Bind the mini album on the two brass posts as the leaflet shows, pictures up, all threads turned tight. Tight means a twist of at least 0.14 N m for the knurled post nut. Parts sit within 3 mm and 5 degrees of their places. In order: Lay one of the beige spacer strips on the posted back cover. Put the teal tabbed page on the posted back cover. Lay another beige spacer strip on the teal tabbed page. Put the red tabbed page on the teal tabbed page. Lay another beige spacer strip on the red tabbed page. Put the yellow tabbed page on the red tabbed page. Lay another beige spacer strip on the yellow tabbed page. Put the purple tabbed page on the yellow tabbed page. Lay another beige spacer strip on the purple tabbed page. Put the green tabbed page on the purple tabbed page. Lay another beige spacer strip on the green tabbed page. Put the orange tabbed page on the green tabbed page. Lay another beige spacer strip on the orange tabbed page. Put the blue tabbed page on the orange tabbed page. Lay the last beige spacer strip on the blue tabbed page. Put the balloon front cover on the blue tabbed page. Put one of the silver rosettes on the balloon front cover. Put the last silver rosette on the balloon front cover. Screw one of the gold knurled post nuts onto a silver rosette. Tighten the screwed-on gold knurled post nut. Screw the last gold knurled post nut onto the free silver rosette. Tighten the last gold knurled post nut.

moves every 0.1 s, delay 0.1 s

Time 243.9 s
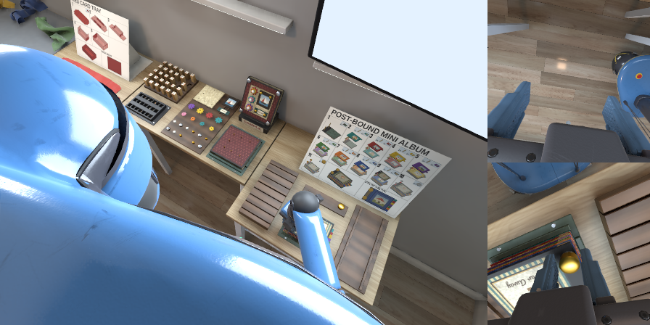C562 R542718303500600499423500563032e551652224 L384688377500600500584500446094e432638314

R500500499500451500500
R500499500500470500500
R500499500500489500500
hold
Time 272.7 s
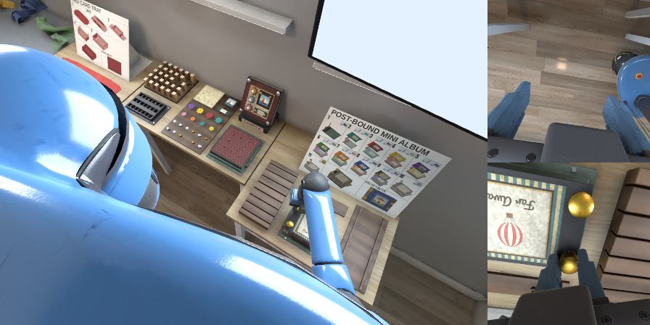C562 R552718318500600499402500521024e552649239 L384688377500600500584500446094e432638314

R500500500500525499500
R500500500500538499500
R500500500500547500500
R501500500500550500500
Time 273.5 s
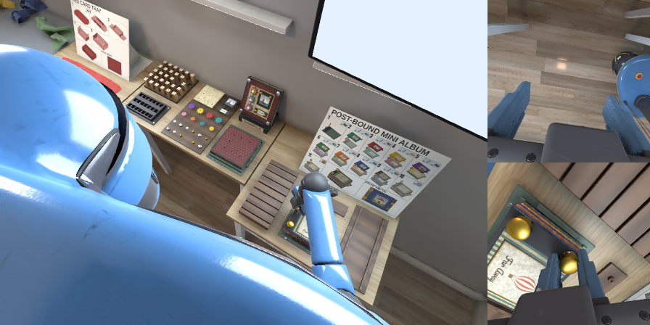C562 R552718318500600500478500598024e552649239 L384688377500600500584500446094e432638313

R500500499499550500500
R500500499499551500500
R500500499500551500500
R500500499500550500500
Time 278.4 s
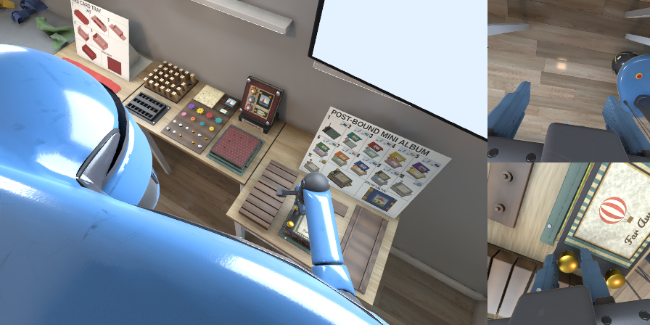C562 R552718318500600500517500401031e552649238 L384688377500600500584500446094e432638313

R500500500500447500500
R500500500500447500500
R500500500500446500500
R500499500500446500500
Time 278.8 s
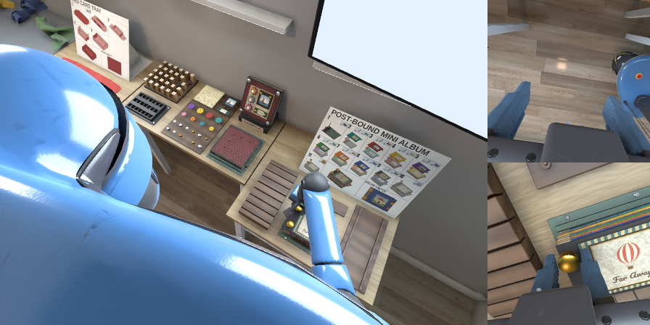C562 R552718318500600500583500444031e552649239 L384688377500600500584500446094e432638314

R500499499500447500500
R500500499500447500500
R500500500500447500500
R500500500500447500500
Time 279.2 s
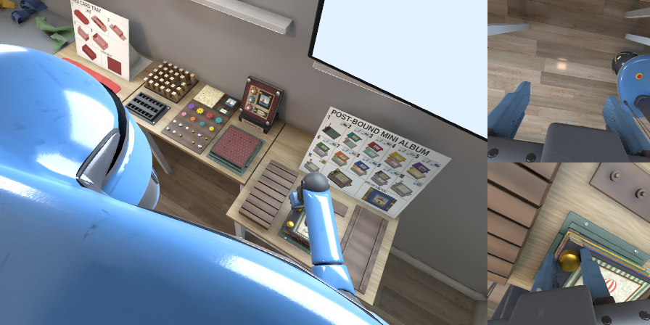C562 R552718318500600500597500523031e552649239 L384688377500600500584500446094e432638314

R500500500500447500500
R500500500500447500500
R500499500500447500500
R500499500500446500500
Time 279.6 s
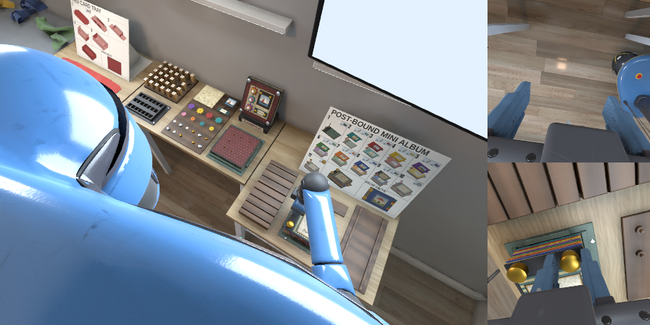C562 R552718318500600500550500586031e552649239 L384688377500600500584500446094e432638314

R500500500500447500500
R500500500500447500500
R500500500500447500500
R500500500500447500500
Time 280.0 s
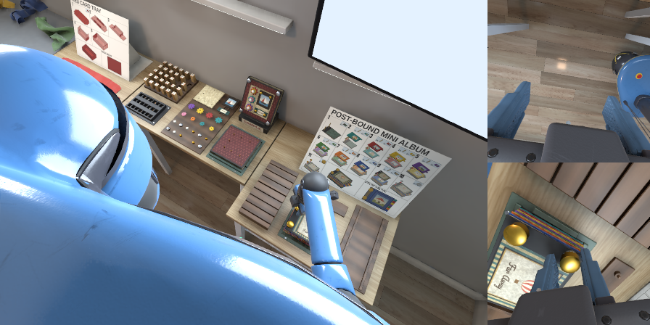C562 R552718318500600499471501596031e552649239 L384688377500600500584500446094e432638314

R500500499500447501500
R500499499500446501500
R501499500500452500500
R500500500501472500500
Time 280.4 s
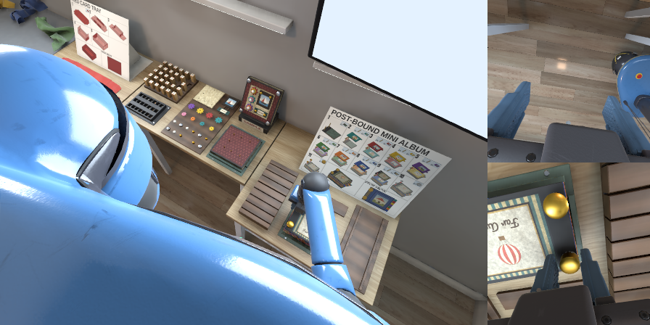C562 R552718318500600499410500544031e552649239 L384688377500600500584500446094e432638313

R500500500
R500500500500499500500
hold
R500500500500500500469
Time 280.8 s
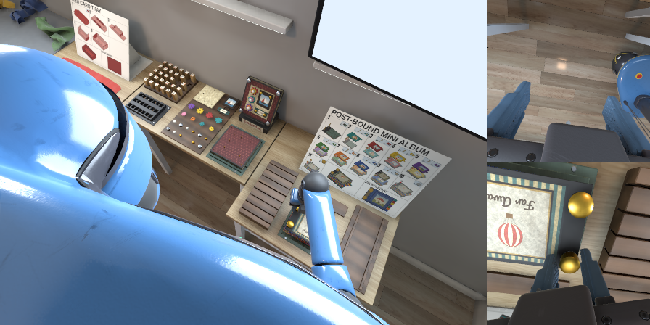C562 R552718318500600500402500520031e552649239 L384688377500600500584500446094e432638314

hold
hold
hold
hold
hold
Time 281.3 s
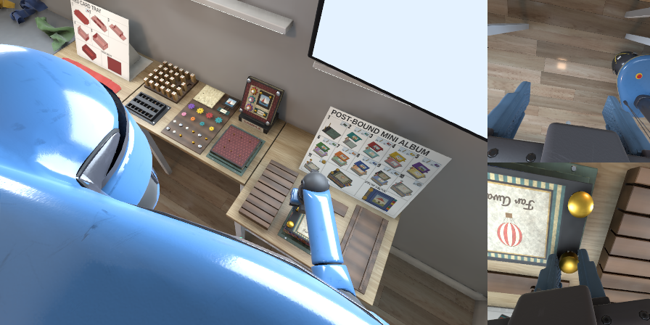C562 R552718318500600500402500520024e552649239 L384688377500600500584500446094e432638314

R500499499500503500500
R500499499500513500500
R500499500500525500500
R500499500500538500500
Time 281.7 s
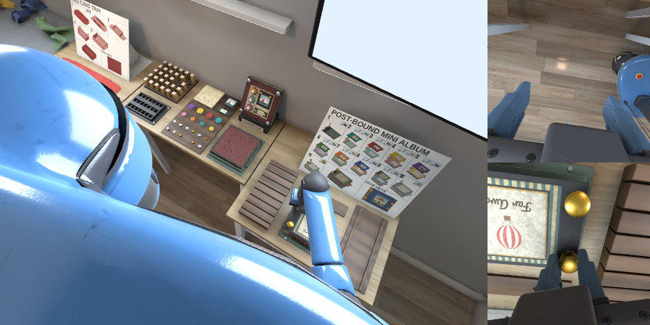C562 R552718318500600500404500529024e552649238 L384688377500600500584500446094e432638313

R500499500500547500500
R500499499500550500500
R500499499499550500500
R500499500499550500500
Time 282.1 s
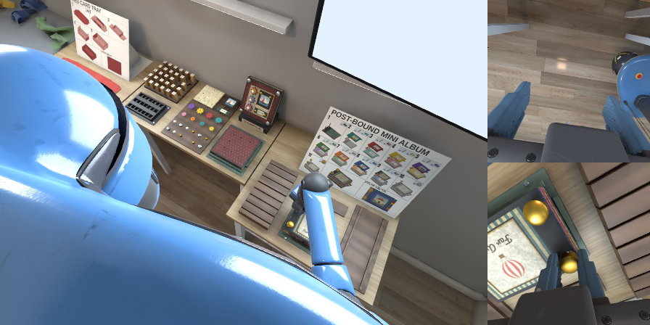C562 R552718318500600500443500582024e552649238 L384688377500600500584500446094e432638313

R500499499500551500500
R500499499500551500500
R500499499499550500500
R500499499499550500500
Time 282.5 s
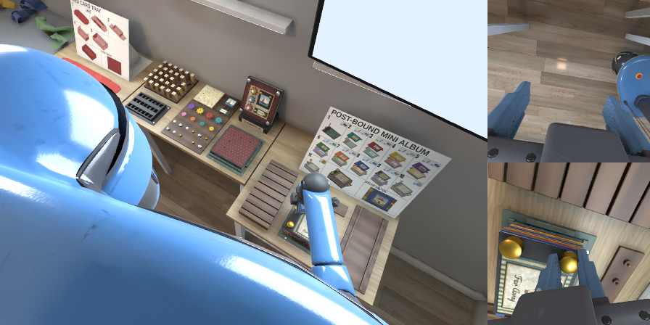C562 R552718318500600500516500599024e552649238 L384688377500600500584500446094e432638313

R500499499500551500500
R500499499500551500500
R500499499499551500500
R500499499499551500500
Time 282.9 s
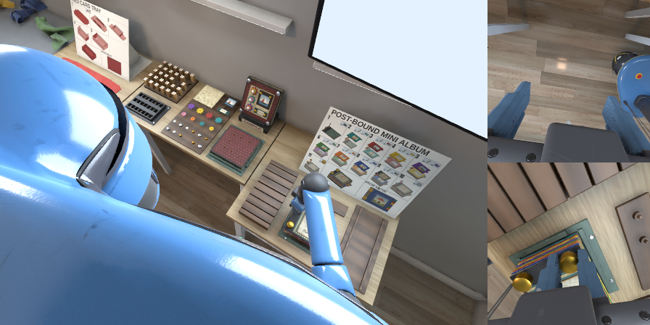C562 R552718318500600500581500559024e552649238 L384688377500600500584500446094e432638313

R500499499500550500500
R500499498500550500500
R500499498500551500500
R500500499500551500500
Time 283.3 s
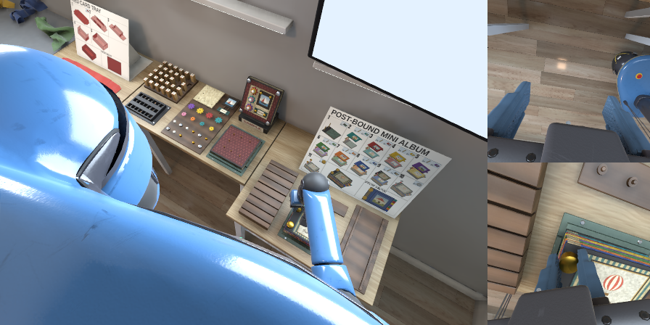C562 R552718318500600500599500486024e552649238 L384688377500600500584500446094e432638313

R499500499499551501500
R499499499500551501500
R499499499500550500500
R499499499500550500500
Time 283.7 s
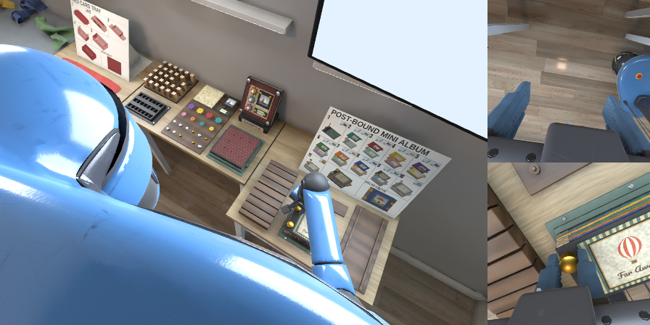C562 R552718318500600500560500420024e552649238 L384688377500600500584500446094e431638313

R499499499500551500500
R499499499500551500500
R499499499500550500500
R499499499500550500500
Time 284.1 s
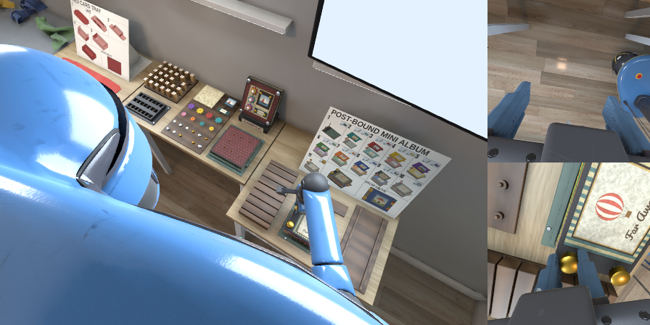C562 R552718318500600500487500401024e552649238 L384688377500600500584500446094e432638313

R499499499500551500500
R499499500500551500500
R499499500500548500500
R500499500500540500500
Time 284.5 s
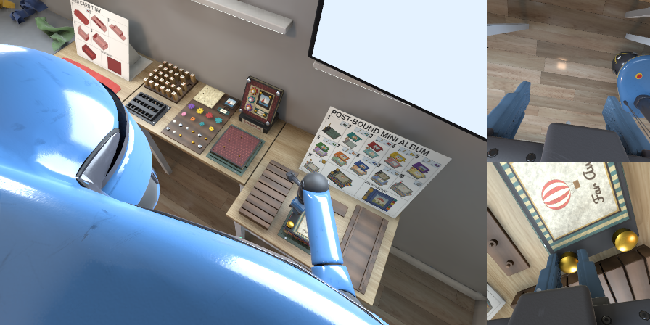C562 R552718318500600500421500438024e552649238 L384688377500600500584500446094e432638313

R500499500500529500500
R500499500500515500500
R500499500500505500500
hold
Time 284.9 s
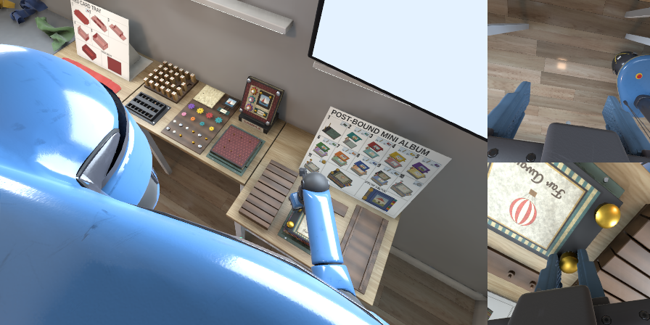C562 R552718318500600500402500478024e552649239 L384688377500600500584500446094e432638313

hold
R500499500500500500510
R500499500500500500507
hold
hold
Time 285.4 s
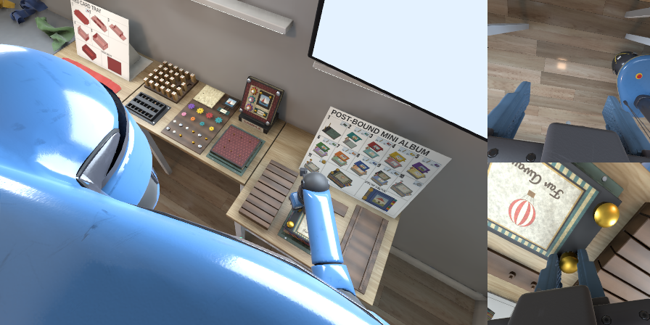C562 R552718318500600500402500479025e552649239 L384688377500600500584500446094e432638314

R500500499500498500500
R500500499500491500500
R500500499500480500500
R500500500500465500500
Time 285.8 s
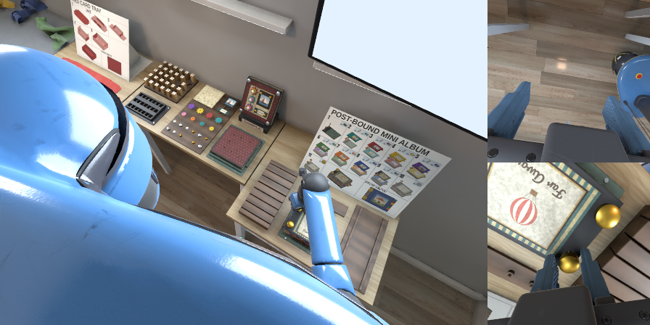C562 R552718318500600500404500473031e552649239 L384688377500600500584500446094e432638314

R500500500500453500500
R500500500500448500500
R500500500500447500500
R500500500500447500500
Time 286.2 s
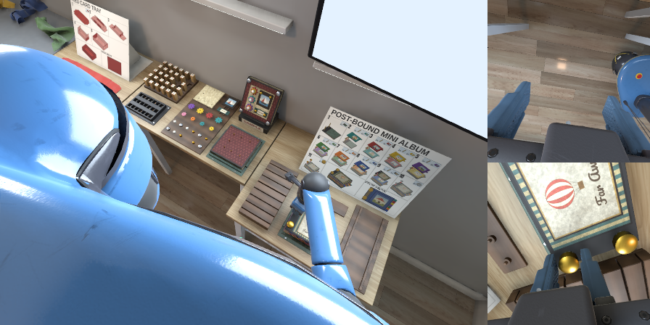C562 R552718318500600500440500420031e552649239 L384688377500600500584500446094e432638314

R500499500500446500500
R500499500500447500500
R500500499500447500500
R500500499500447500500
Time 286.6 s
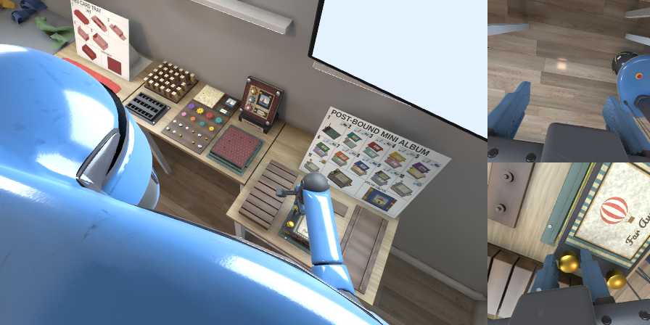C562 R552718318500600500507500400031e552649239 L384688377500600500584500446094e432638314

R500500500500447500500
R500500500500447500500
R500499500499446500500
R500499500499447500500
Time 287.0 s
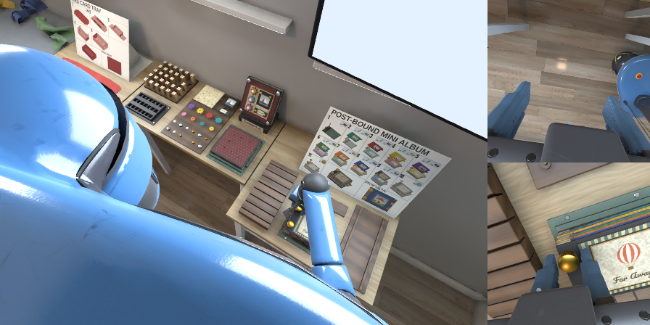C562 R552718318500600500583500445031e552649238 L384688377500600500584500446094e432638314

R500500500500447500500
R500500500500447500500
R500500500500446500500
R500500500500447500500
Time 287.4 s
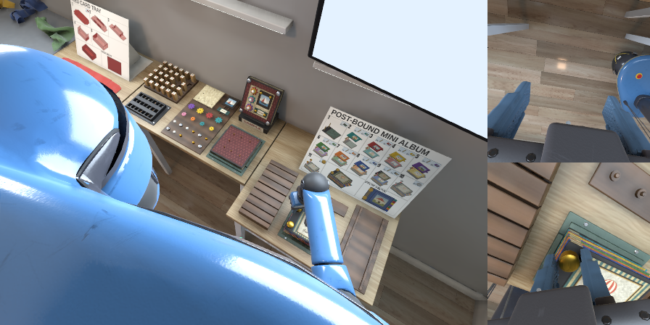C562 R552718318500600500597500523031e552649239 L384688377500600500584500446094e432638313

R500500499500447500500
R500500499500447500500
R500499500500447500500
R500499500500446500500
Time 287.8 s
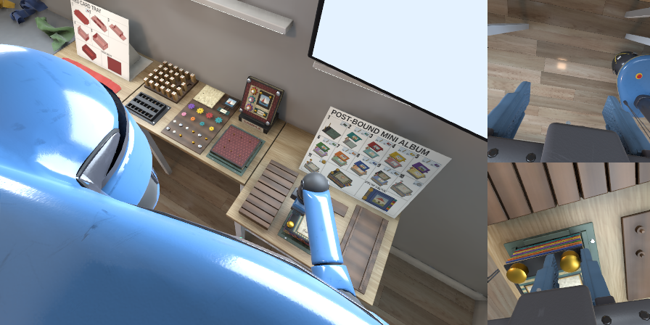C562 R552718318500600500550500586031e552649238 L384688377500600500584500446094e432638314

R500500500500447500500
R500500500500447500500
R500499500500447500500
R500499500500447500500
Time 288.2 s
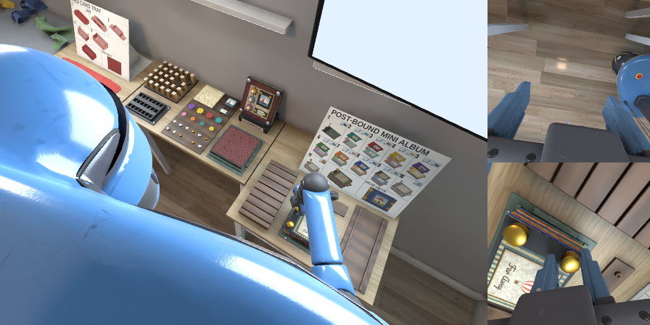C562 R552718318500600500481500598031e552649239 L384688377500600500584500446094e432638314

R500500500500447500500
R500500500500447500500
R500500500500452500500
R500500500500471500500
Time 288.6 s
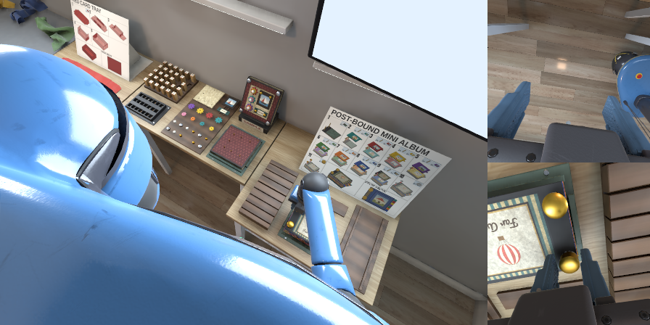C562 R552718318500600500411500545031e552649239 L384688377500600500584500446094e432638314

hold
hold
hold
hold
hold
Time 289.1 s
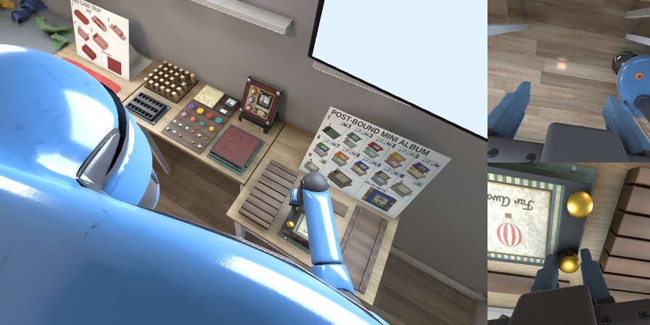C562 R552718318500600500402500521031e552649239 L384688377500600500584500446094e432638314

R500500499
hold
hold
R500500500500500500469
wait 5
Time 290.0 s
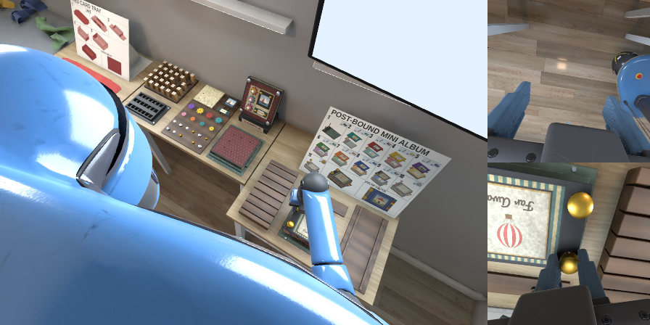C562 R552718318500600500402500521024e552649239 L384688377500600500584500446094e432638314

hold
R500500500500507500500
R500500500500519500500
R500500500500532500500
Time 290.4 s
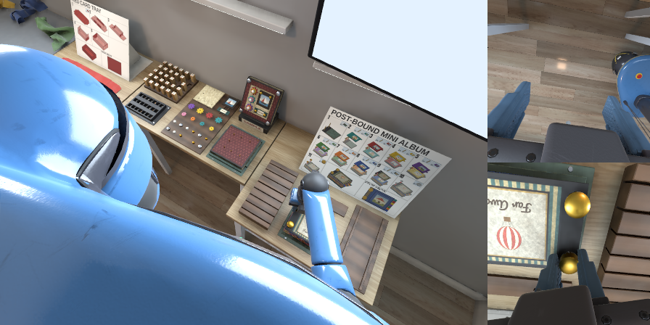C562 R552718318500600500404500529024e552649239 L384688377500600500584500446094e432638314

R500500500500543500500
R501500500500549500500
R501500500500550500500
R501500499500550500500
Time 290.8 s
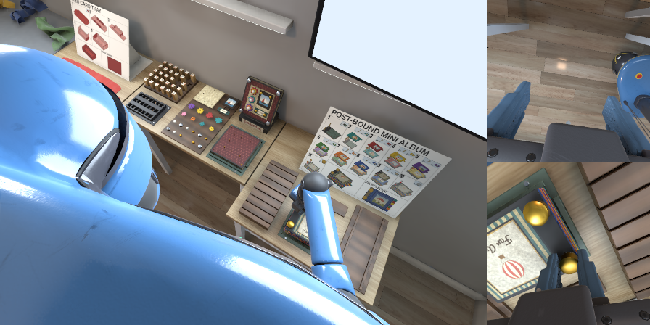C562 R552719318500600500442500582024e552649239 L384688377500600500584500446094e432638313

R500500499500551500500
R500500499500551500500
R500500499500551500500
R500500498500550500500
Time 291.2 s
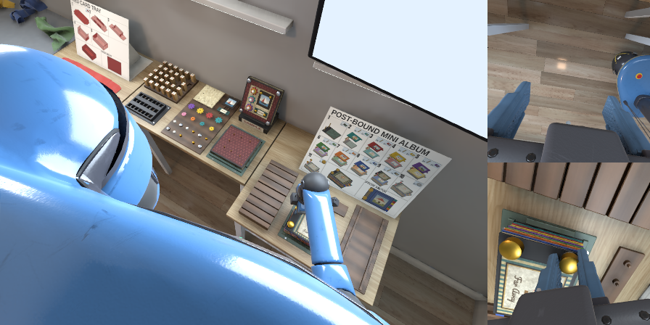C562 R552719318500600500516500599024e552649239 L384688377500600500584500446094e432638313

R500499498500550500500
R501500498500550500500
R501500498499551500500
R501500498499551500500
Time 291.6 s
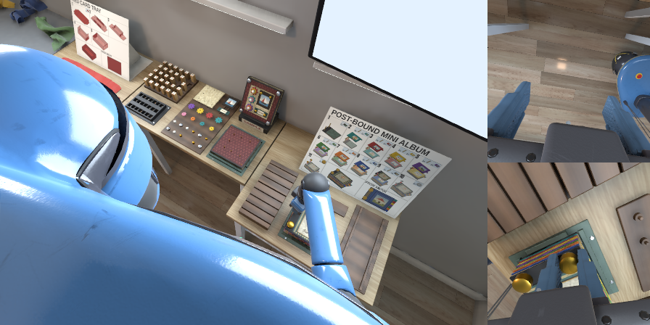C562 R552718318500600500580500559024e552649238 L384688377500600500584500446094e432638313

R500500498499550500500
R500499497499550500500
R500499497500551500500
R500500497500551500500
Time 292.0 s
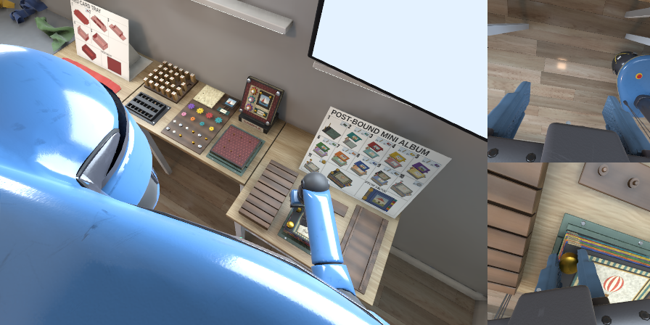C562 R552718318500600500599500486024e552649238 L384688377500600500584500446094e432638313

R500500498499551500500
R499500498499551500500
R499500498499550500500
R499500498499550500500
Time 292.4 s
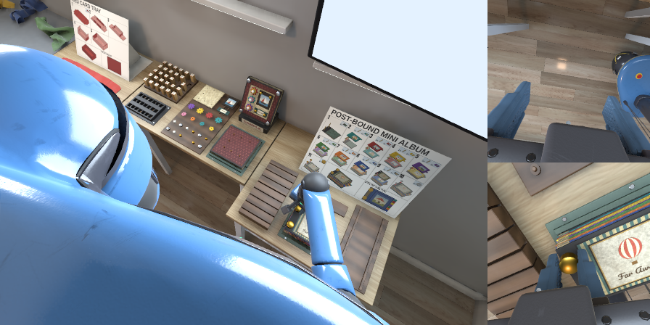C562 R552718318500600500561500420024e552649239 L384688377500600500584500446094e431638313

R499500498500551500500
R499499498500551500500
R498499498499550500500
R498499499499550500500
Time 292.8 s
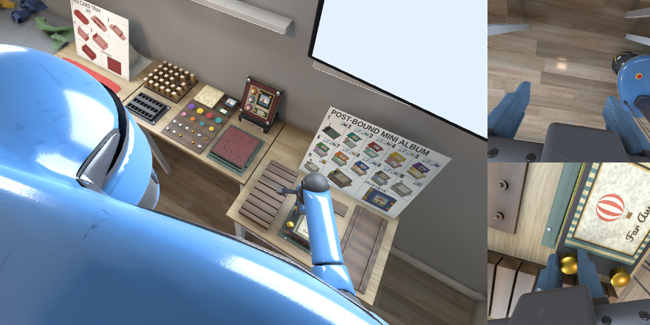C562 R552719318500600500488500401024e552649238 L384688377500600500584500446094e432638313

R499499499500551500500
R499499499500550500500
R499499499500550500500
R499499500500545500500
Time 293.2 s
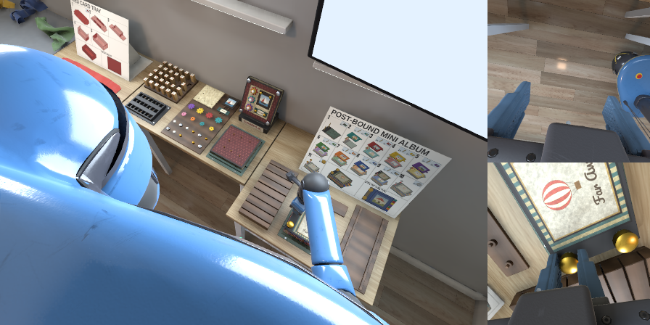C562 R552719318500600500422500438024e552649238 L384688377500600500584500446094e432638313

R499499500500535500500
R499499500500522500500
R499499500500509500500
hold
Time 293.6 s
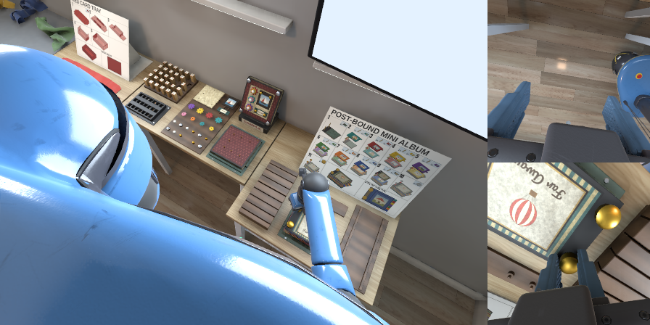C562 R552719318500600500402500478024e552649239 L384688377500600500584500446094e432638314

hold
R500499500500500500510
R500499500500500500507
hold
hold
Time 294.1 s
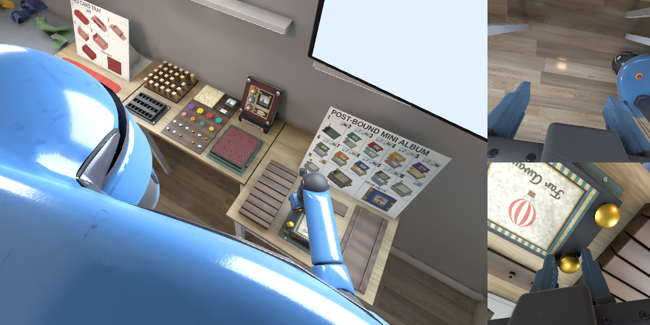C562 R552718318500600500402500479034e552649239 L384688377500600500584500446094e432638314

R500500500500498500500
R500500500500491500500
R500500499500481500500
R500500499500466500500
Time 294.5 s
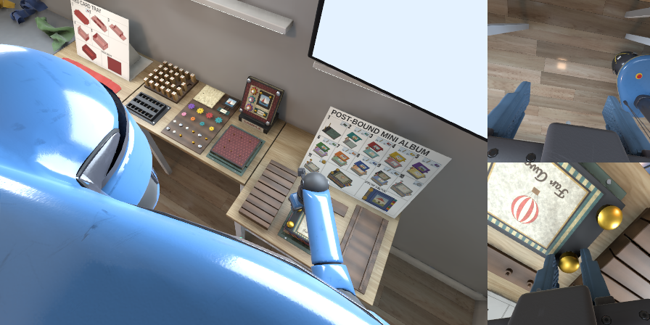C562 R552718318500600500405500469031e552649239 L384688377500600500584500446094e432638314

R500500500500454500500
R500500500500450500500
R500500500500450501500
R500500500500450501500
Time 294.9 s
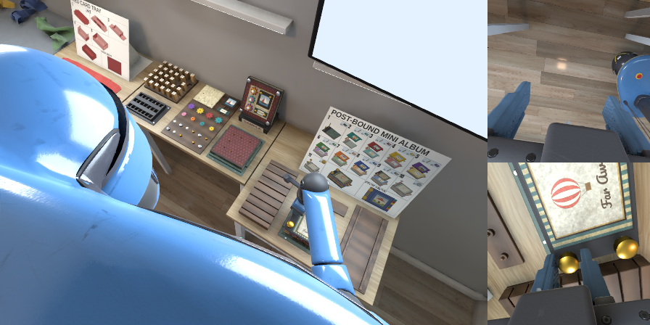C562 R552719318500600500446500416031e552649239 L384688377500600500584500446094e432638314

R500500500500449500500
R500500500500449500500
R500500500500449500500
R500499500500449500500
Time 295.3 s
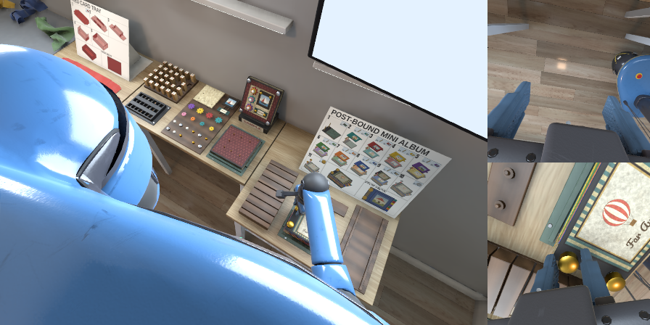C562 R552719318500600500521500402031e552649239 L384688377500600500584500446094e432638314

R500499499500450500500
R500500499500449500500
R500500500500449500500
R500500500500449500500
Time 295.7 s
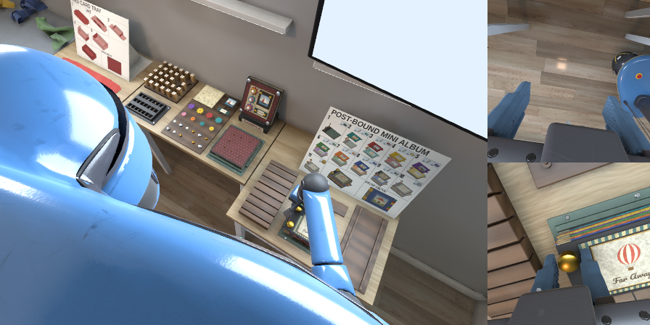C562 R552719318500600500584500445031e552649239 L384688377500600500584500446094e432638314

R500500500500449500500
R500500500500449500500
R500499500500450500500
R500499500500450500500
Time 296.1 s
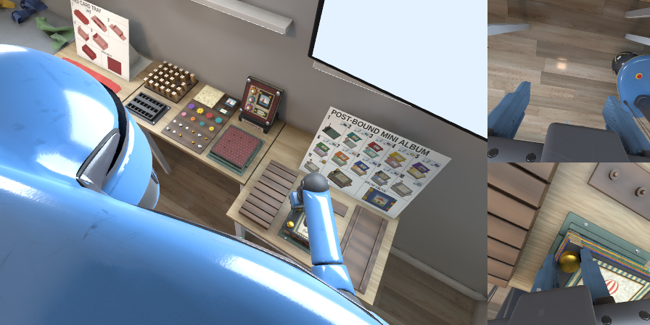C562 R552719318500600500598500520031e552649239 L384688377500600500584500446094e432638313

R500500500500449500500
R500500500500449500500
R500500499500454500500
R500500499500473500500
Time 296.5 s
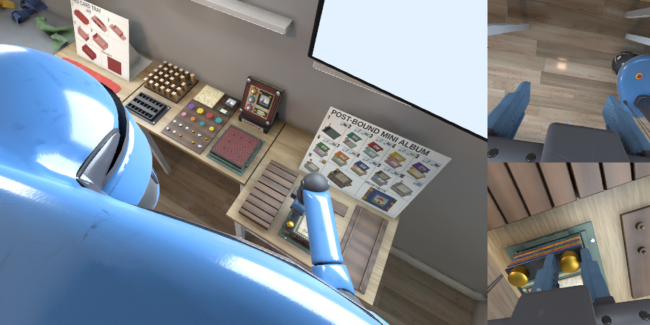C562 R552719318500600500557500582031e552649239 L384688377500600500584500446094e432638314

hold
R500499500500499500500
hold
hold
R500500500500500500469
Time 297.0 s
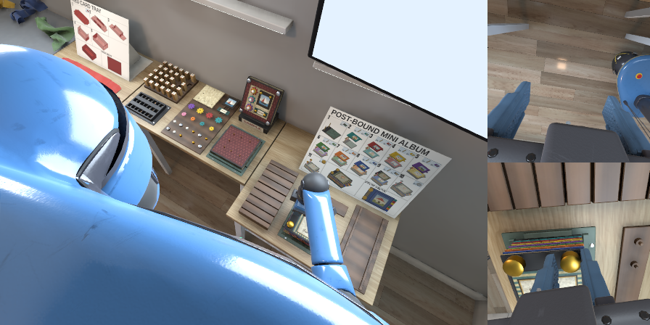C562 R552719318500600500543500590031e552649239 L384688377500600500584500446094e432638314

hold
hold
hold
hold
hold
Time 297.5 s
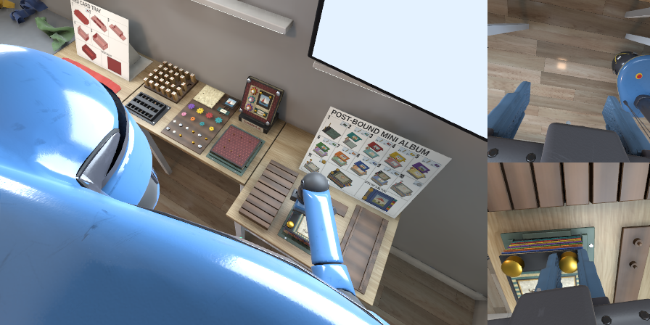C562 R552719318500600500543500590024e552649239 L384688377500600500584500446094e432638313

R500500499500503500500
R500500499500514500500
R500500499500526500500
R500500499500539500500
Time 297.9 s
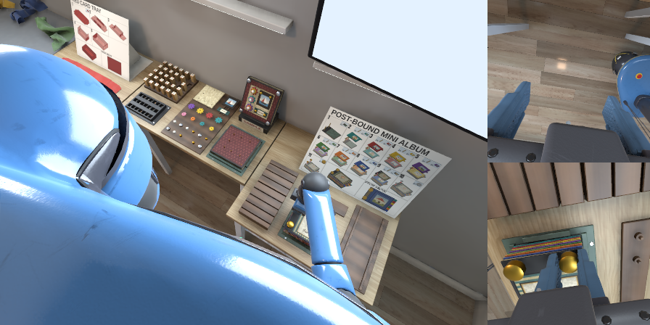C562 R552719318500600500556500583024e552649239 L384688377500600500584500446094e432638313

R500500499500548500500
R500500499500552500500
R500500499500552500500
R500500499500552500500
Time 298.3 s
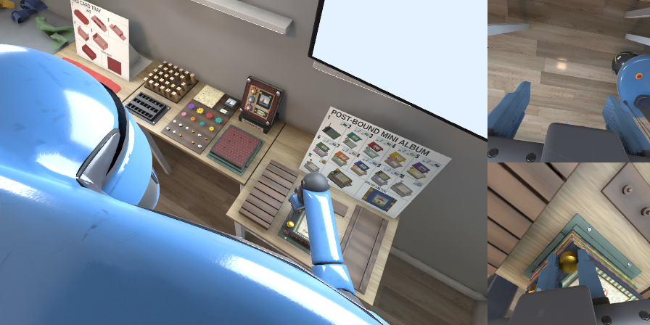C562 R552719318500600500597500524024e552649239 L384688377500600500584500446094e432638313

R500500499500552500500
R500500499499553500500
R500500499499553500500
R500500499500552500500
